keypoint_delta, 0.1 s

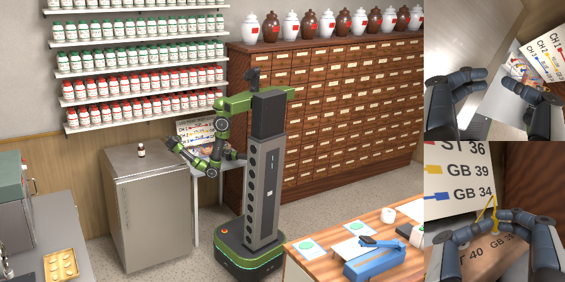R 80 1322 2873, 5 -4 100, 100 -7 -6, 3, tips 0 -9 126, 12 10 129, -12 11 130. L -283 1171 2472, -20 73 66, 51 -50 70, 21, tips 0 20 130, 12 -18 130, -12 -18 131. Base. Camera 1385, 0 41 91, 100 0 0

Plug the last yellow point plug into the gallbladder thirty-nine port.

R500512499505502500496502500t500509495i500491495m500489494 L500500501497503496502498502t500500500i500499500m500500500 B500500500
